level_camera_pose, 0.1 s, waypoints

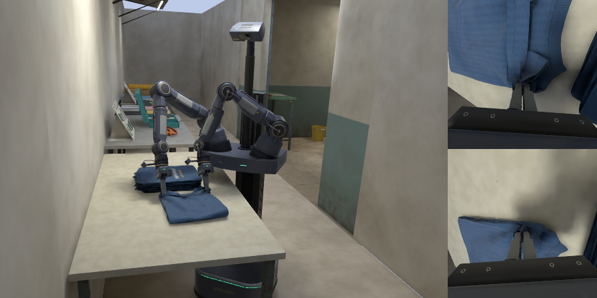R -270 663 1634, 15 89 -44, -29 46 84, 4. L -64 663 1713, 15 89 -44, -29 47 84, 3. Base. Camera 706, 1 26 97, 100 -4 0
R432666659515589456471546584004 L484666678515589456471547584003 B500500500

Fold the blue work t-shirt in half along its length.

R432667659515589456471546584000 L484667679515589456471546584000
